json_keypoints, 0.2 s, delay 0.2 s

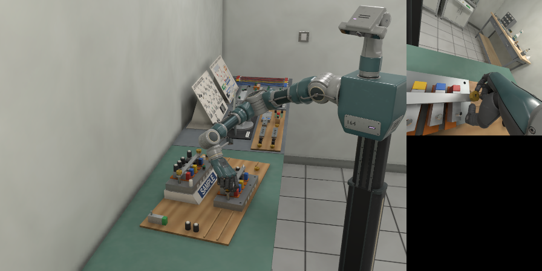R 368 -400 83, 5 0 -100, 15 99 0, 18, tips 17 23 106, 17 70 108, 7 44 74, -10 40 66, -22 39 59. Base. Camera 1581 572 959, -69 -62 -38, -67 74 -1
{"arm": {"points": [362.4, -399.3, 203.0, 365.6, -418.7, 83.1, 371.3, -380.7, 83.3], "thumb": [16.9, 23.4, 106.2], "index": [17.3, 70.1, 107.9], "middle": [6.6, 43.6, 73.9], "ring": [-10.1, 40.2, 65.7], "little": [-21.7, 38.9, 59.4]}, "base": [0.0, 0.0, 0.000]}

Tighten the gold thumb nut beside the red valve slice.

{"arm": {"points": [363.4, -397.8, 203.3, 375.6, -412.1, 83.7, 363.1, -383.2, 83.1], "thumb": [16.9, 28.4, 106.2], "index": [17.3, 67.1, 107.5], "middle": [6.6, 43.6, 73.7], "ring": [-10.2, 40.9, 64.9], "little": [-21.3, 39.0, 58.9]}, "base": [-0.1, -0.1, 0.000]}
